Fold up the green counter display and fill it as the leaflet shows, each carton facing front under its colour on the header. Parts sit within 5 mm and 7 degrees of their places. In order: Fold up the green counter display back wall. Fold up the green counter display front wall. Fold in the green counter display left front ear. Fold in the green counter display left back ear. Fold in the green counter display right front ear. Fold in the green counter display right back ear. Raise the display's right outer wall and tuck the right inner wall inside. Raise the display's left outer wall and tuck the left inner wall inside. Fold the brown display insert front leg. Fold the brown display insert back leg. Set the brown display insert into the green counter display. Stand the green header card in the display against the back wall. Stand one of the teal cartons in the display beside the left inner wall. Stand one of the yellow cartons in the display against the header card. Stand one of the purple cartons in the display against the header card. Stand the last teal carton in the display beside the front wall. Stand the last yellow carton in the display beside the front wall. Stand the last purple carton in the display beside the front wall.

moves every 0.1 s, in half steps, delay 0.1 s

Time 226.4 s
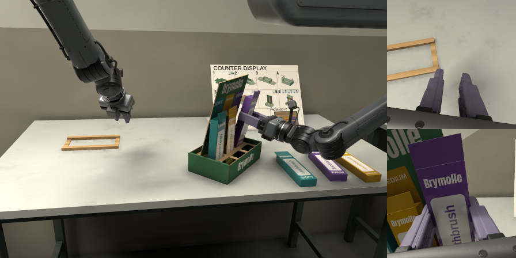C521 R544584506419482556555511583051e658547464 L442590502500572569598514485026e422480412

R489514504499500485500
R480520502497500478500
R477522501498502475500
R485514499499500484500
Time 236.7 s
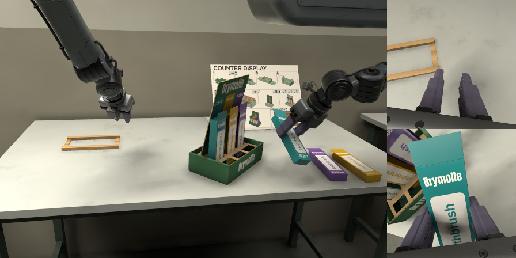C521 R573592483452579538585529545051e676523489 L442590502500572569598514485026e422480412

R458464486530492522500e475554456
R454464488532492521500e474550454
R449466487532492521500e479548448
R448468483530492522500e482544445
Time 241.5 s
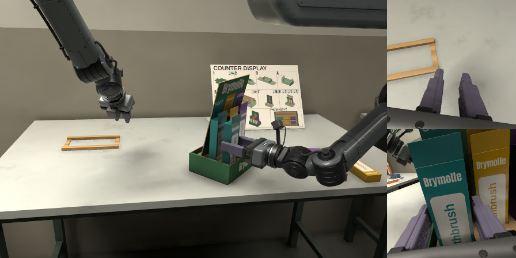C521 R528596472419500559559500581061e640553453 L442590502500572569598514485026e422480412

R510500492
R520500485
R537500473
R549500463
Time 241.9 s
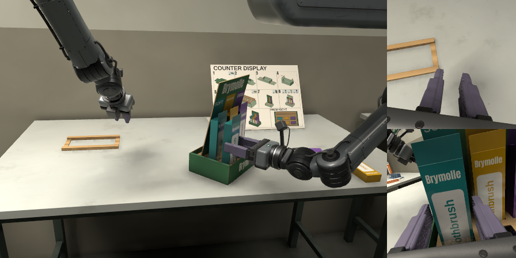C521 R533596469419501559559500581061e644553452 L442590502500572569598514485026e422480412

R553500462
R546500466
R527500481
hold
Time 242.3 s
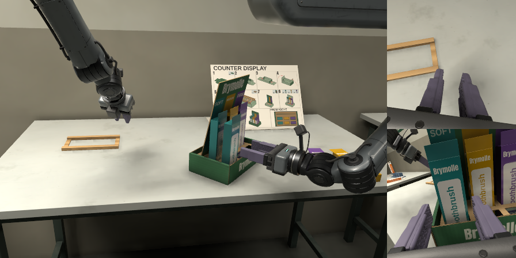C521 R542597462419501559559500581061e650551449 L442590502500572569598514485026e422480412

R500498500
hold
R503500501500500500513
R515504508492500496500
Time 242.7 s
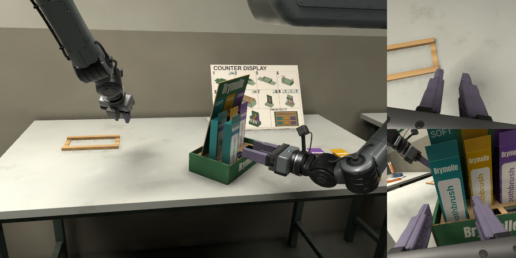C521 R543597462419501559559500581061e651551449 L442590502500572569598514485026e422480412

R534506514482500491500
R553510521477502487500e558476536
R565512525471502482500
R568512526467504481500
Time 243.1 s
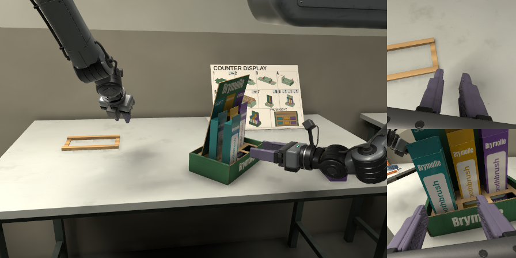C521 R553598466421518558560508580074e663546456 L442590502500572569598514485026e422480412

R568512526467504483500
R569512526469504483500
R570512528468506481500
R569512526468506481500
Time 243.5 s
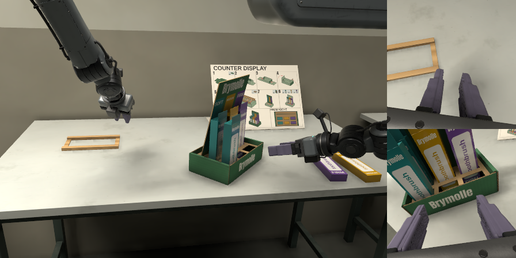C521 R569601472427543553565519574074e678535462 L442590502500572569598514485026e422480412

R569512526470508480500
R569512526470508480500e548442531
R569510524470508480500e544440532
R571510525470510480500e542438524
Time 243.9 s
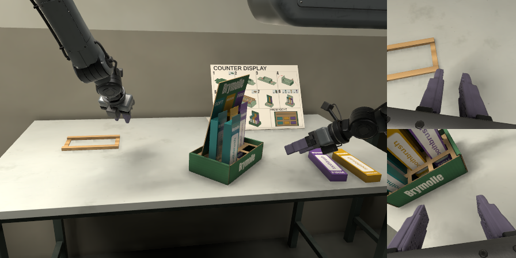C521 R584604478438565545573524564074e689523468 L442590502500572569598514485026e422480411

R573510523470512480500e540436519
R573510523472512480500
R571510523472510478500
R571510523472512478500
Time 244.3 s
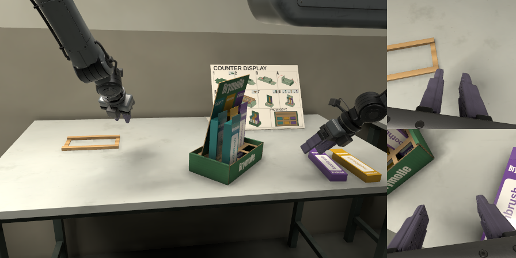C521 R600606483454582534582525552074e697508472 L442590502500572569598514485026e422480412

R573510523474514477500
R573508523474514477500
R573508523475512476500
R575508522475514475500
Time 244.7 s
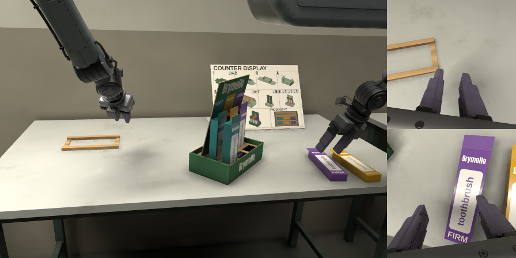C521 R616607488472594521590519538074e701498475 L442590502500572569598514485026e422480412

R575508522475516475500
R575508522477514474500
R572506521477514474500
R558504517482512478500
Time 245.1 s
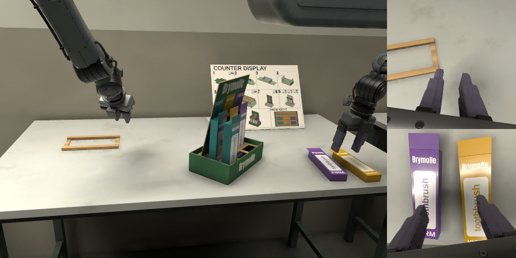C521 R633609493492599506597506525074e700495479 L442590502500572569598514485026e422480412

R540502512486508483500
R520504504491504490500
R504502501497502497500
hold
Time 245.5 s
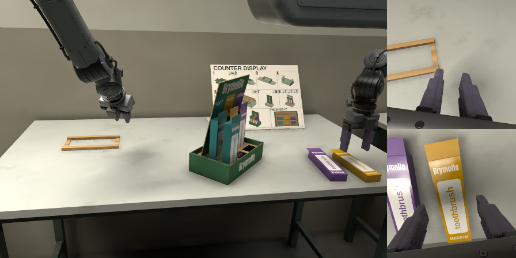C521 R638609495500600500598500521074e699495481 L442590502500572569598514485026e422480412

hold
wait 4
R498502501
hold
R500500500
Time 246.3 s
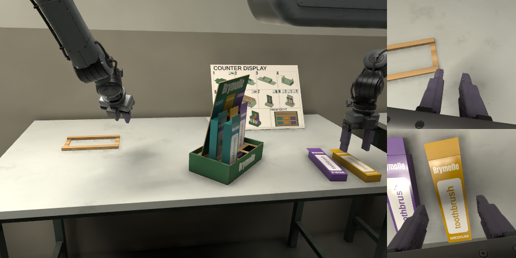C521 R638609495500600500598500521074e699496481 L442590502500572569598514485026e422480412

hold
R501512502
R501540504e487516513
R501558502500502500500
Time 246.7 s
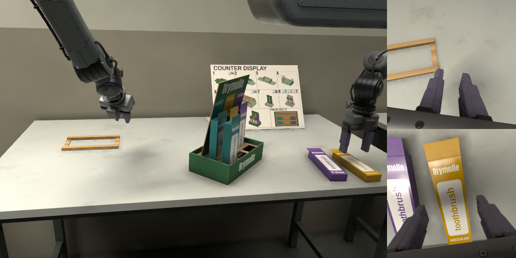C521 R638613495500600500598500521074e698497482 L442590502500572569598514485026e422480412

R499556503
R500544500500500500497
R500528500500500500496
R500514500
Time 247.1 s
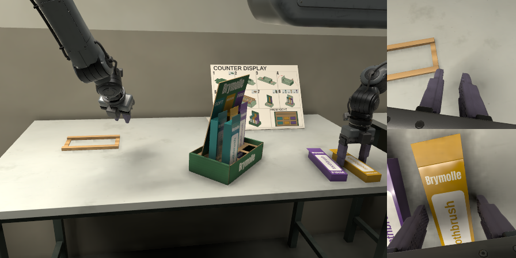C521 R638623495500600500598500520073e694503484 L442590502500572569598514485026e422480412

hold
R500502500500500500497
R500500500
R500500500500500500497
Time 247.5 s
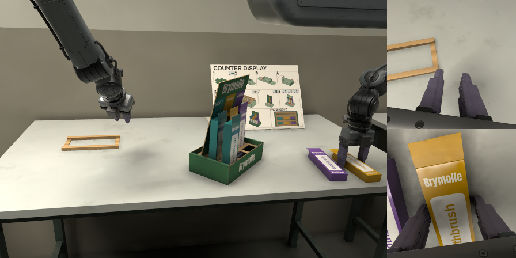C521 R638624495500600500598500520067e694503484 L442590502500572569598514485026e422480412

hold
R500500500500500500497
hold
R500500500500500500497
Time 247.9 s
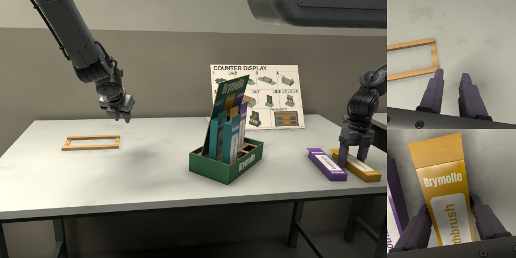C521 R638624495500600500598500520061e694503484 L442590502500572569598514485026e422480412

hold
R500500500500500500497
hold
R500500500500500500497
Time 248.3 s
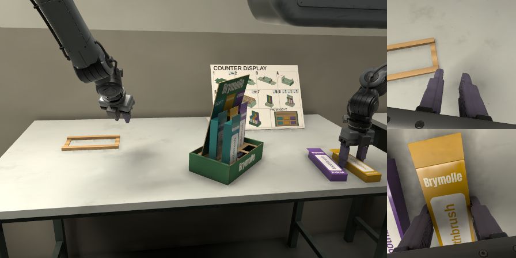C521 R638624495500600500598500520055e694503484 L442590502500572569598514485026e422480412

hold
R500500500500500500497
R500498500
R500490500
R500478500
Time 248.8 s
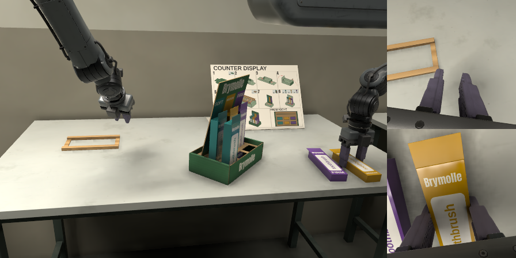C521 R638623495500600500598500520051e695503484 L442590502500572569598514485026e422480412

R500458500
R500440500
R482444504508498506500
R456460506516494516500
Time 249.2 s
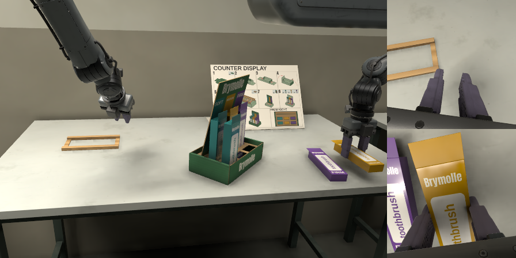C521 R637612496498600503598501520051e698497482 L442590502500572569598514485026e422480412

R438466503522492522500
R432464505527490525500
R430460504528490527500
R427458501528490527500
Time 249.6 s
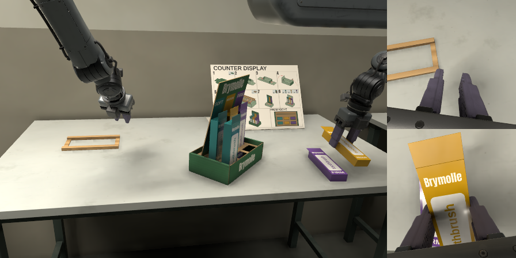C521 R622604496480596520595514529051e702494476 L442590502500572569598514485026e422480412

R426456499530488526500
R427456496529488524500
R429458494529490524500
R426458493531490524500
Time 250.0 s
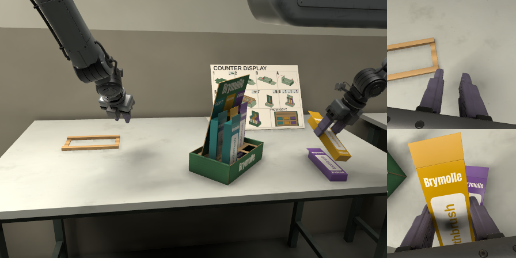C521 R606595496461584537588524541051e702497473 L442590502500572569598514485026e422480412

R427458490533488523500e482548497
R427458490531488524500
R429462489530490522500
R431464487530492522500
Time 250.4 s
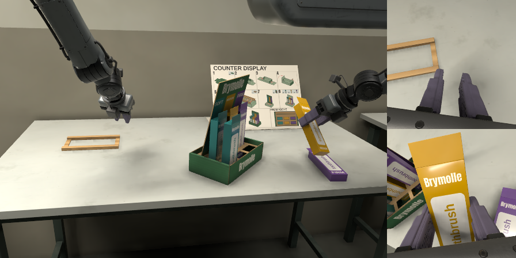C521 R590586493444566550580527554051e697509472 L442590502500572569598514485026e422480412

R431466487532490521500
R431468487533490523500
R431470487531492524500
R430474485530492522500
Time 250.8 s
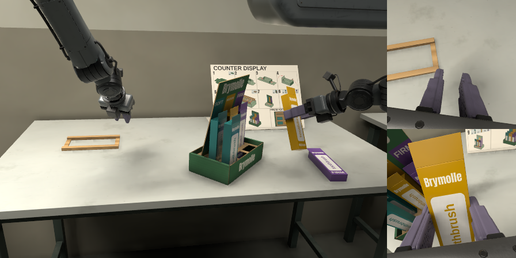C521 R575579490431543559571525566051e689522469 L442590502500572569598514485026e422480412

R432478484530492522500e448554496
R432482486530492522500
R435488488532492521500
R435494488531494524500
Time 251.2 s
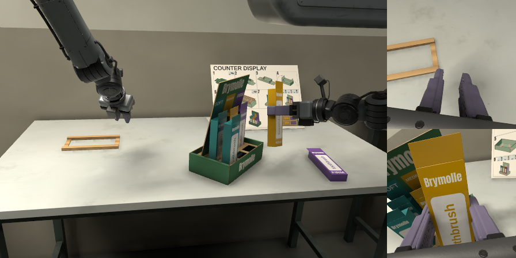C521 R560575487423516561563519575051e677534467 L442590502500572569598514485026e422480412

R437500489529494524500
R438506491528496522500
R446512495528498520500
R454514496523498518500
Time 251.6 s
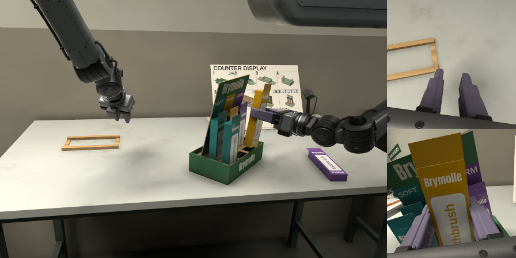C521 R546576485420489559558512580051e662545464 L442590502500572569598514485026e422480412

R472510497512498511500
hold
R500502500500500500500
hold
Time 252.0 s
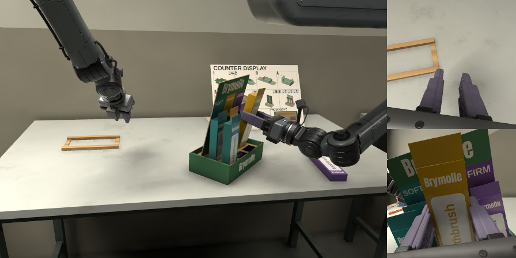C521 R543577485421481558557510582051e656547462 L442590502500572569598514485026e422480412

R500502500
R503514501
R503532503
R503534503
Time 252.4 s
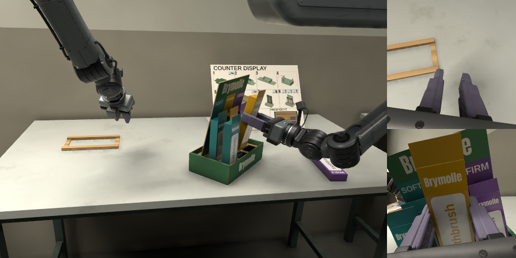C521 R543581485421481558557510582051e655548461 L442590502500572569598514485026e422480412

R501524502
R505514503
R509508503502500499500
R503508503500500494500e501500510
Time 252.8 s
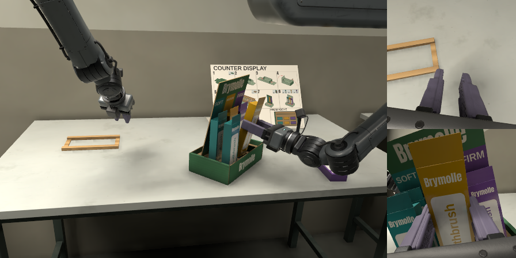C521 R544584486420481558557510582051e654549459 L442590502500572569598514485026e422480412

R490514503498500488500
R480518502498500480500
R475522502498502475500
R484516501498502482500
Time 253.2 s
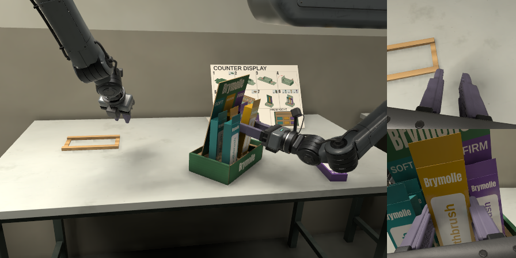C521 R541588486419493558558503581051e654548462 L442590502500572569598514485026e422480412

R492506501
hold
R500500500
hold
hold
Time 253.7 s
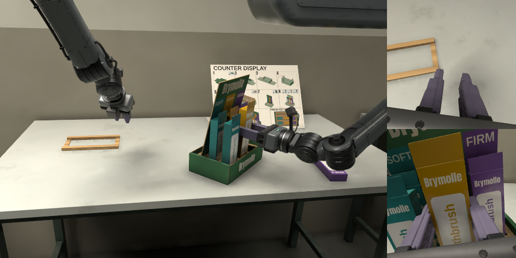C521 R540589486419496559559502581051e654548463 L442590502500572569598514485026e422480412

R496516499498500494500
R489534499499500490500
R491532499
R497524499
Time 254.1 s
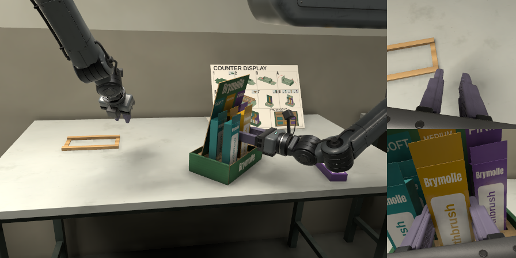C521 R538594486419500559559500581051e651549462 L442590502500572569598514485026e422480412

R503516501
R501508502500500500510
hold
hold
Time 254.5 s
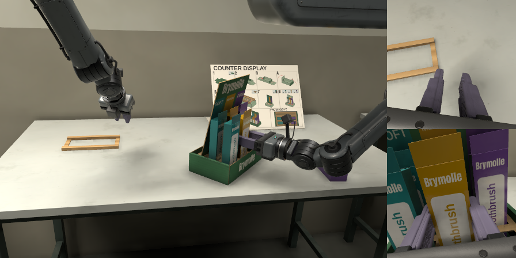C521 R538596486419500559559500581051e650550461 L442590502500572569598514485026e422480412

hold
hold
hold
R501500497
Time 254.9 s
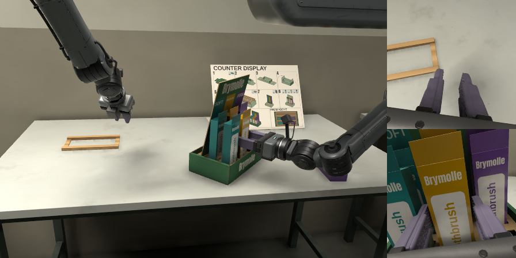C521 R538597486419500559559500581061e650550461 L442590502500572569598514485026e422480412

R510500492
R522500484
R539500472
R553502462
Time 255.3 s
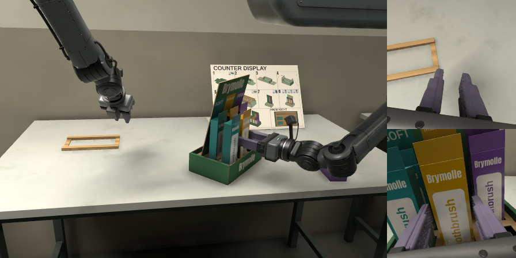C521 R543597483419500559559499581061e654549459 L442590502500572569598514485026e422480412

R553500462
R546500466
R526500483
R507500496
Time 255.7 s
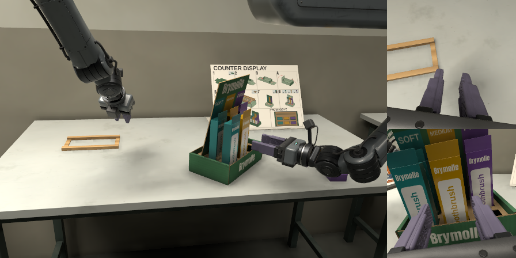C521 R553597476419500559559500581061e660547456 L442590502500572569598514485026e422480412

hold
hold
hold
R512504504490500495513
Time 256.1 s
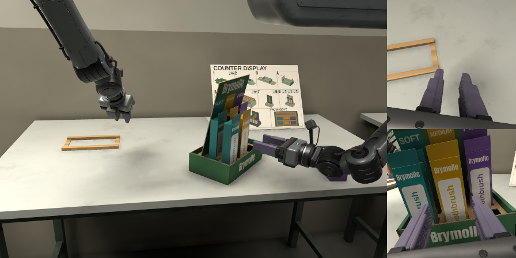C521 R553597476419500559559499581061e660547456 L442590502500572569598514485026e422480412

R524508509478500490500e535480524
R536510513470502487500e545470529
R540512514468502485500
R543512515467504483500
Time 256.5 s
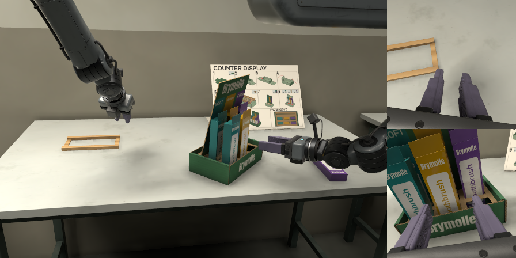C521 R559599479421519558560510579071e669541461 L442590502500572569598514485026e422480412

R543512515465504484500
R543510515465506484500
R543510515467506483500
R545512515467508481500
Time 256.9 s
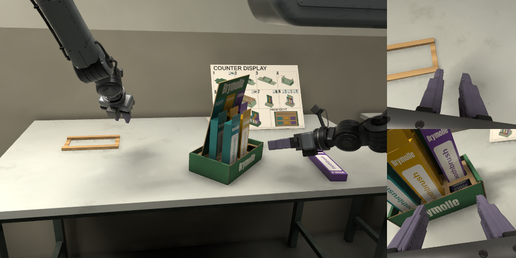C521 R569601482427543553565523572074e680532466 L442590502500572569598514485026e422480412

R545512515467510481500
R544510513469510483500
R544510513468510481500
R547510514468512481500
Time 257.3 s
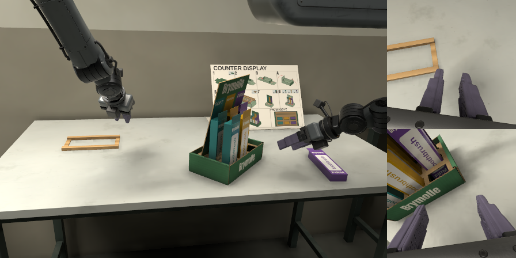C521 R579604485439565545574529560074e687524470 L442590502500572569598514485026e422480412

R547510514468512481500
R546510512470512480500
R546510512470514480500
R546510512472516478500
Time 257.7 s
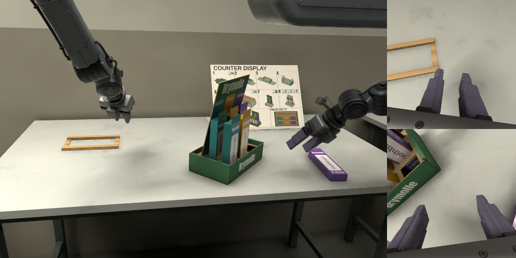C521 R590606488453582533584530545074e692515474 L442590502500572569598514485026e422480412

R546508512472516478500
R545508510472516478500
R548508512474516477500e492484534
R548508512475516476500e483492539
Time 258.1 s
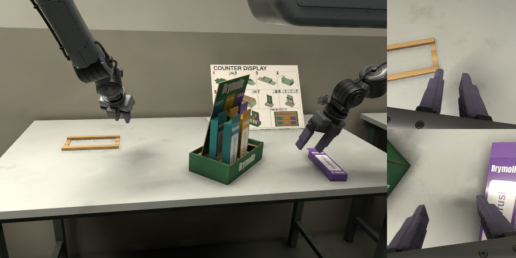C521 R600607491472594520593522528074e693510480 L442590502500572569598514485026e422480412

R548508512475518475500
R549508509474518473500
R547506510477518474500
R540504508482516476500
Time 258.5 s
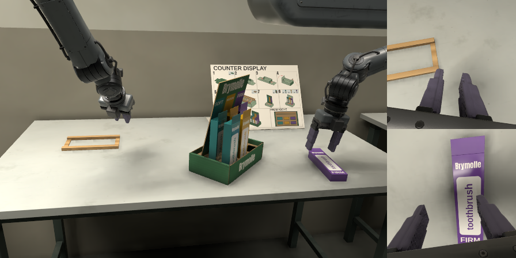C521 R611609494492599506599507512074e688511488 L442590502500572569598514485026e422480412

R528502503486512483500
R513502500491506490500
hold
hold
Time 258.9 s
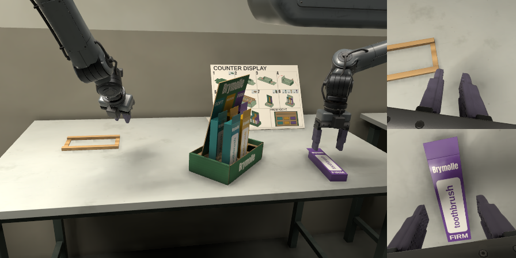C521 R615609494500600500600500506074e684512491 L442590502500572569598514485026e422480412

hold
R499532503
R497560505
R497562503503502501500
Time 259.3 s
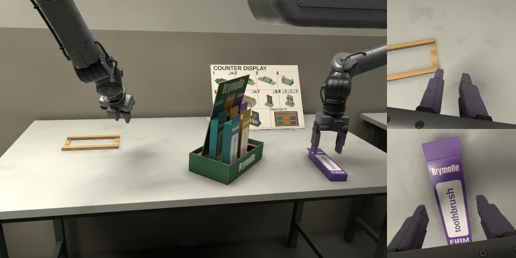C521 R614616495500600499600500507074e683514490 L442590502500572569598514485026e422480412

R498552501503500501497
R502536499500500500500
R500520500
hold
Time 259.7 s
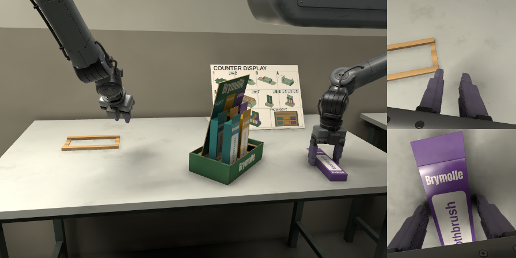C521 R614624495500600500600500506074e681518489 L442590502500572569598514485026e422480412

R500502500500500500496
R500500500500500500497
hold
R500500500500500500497
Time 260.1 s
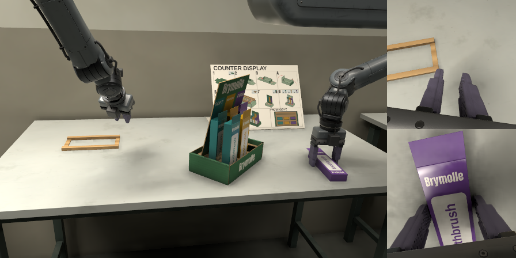C521 R614624495500600500600500506068e681518489 L442590502500572569598514485026e422480412

hold
R500500500500500500497
hold
R500500500500500500497
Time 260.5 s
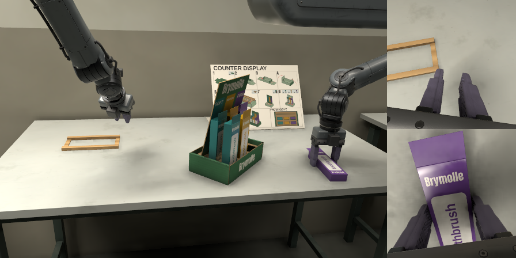C521 R614624495500600500600500506062e681518489 L442590502500572569598514485026e422480412

hold
R500500500500500500497
hold
R500500500500500500497
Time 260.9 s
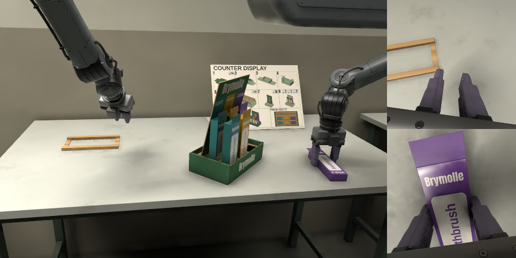C521 R614624495500600500600500506056e681518489 L442590502500572569598514485026e422480412

hold
R500500500500500500497
hold
R500494500
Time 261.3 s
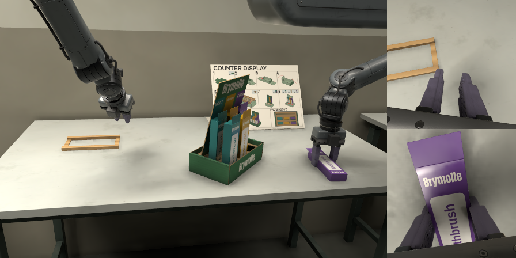C521 R614624495500600500600500506051e681518489 L442590502500572569598514485026e422480412

R500482500
R501466502
R501446502
R496444501503498503500
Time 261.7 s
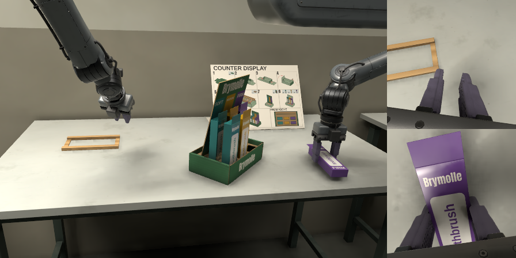C521 R614617495500600500600500506051e683515490 L442590502500572569598514485026e422480412

R485466501509496510500
R473484502516494516500
R463486504524492522500
R459480505527490525500
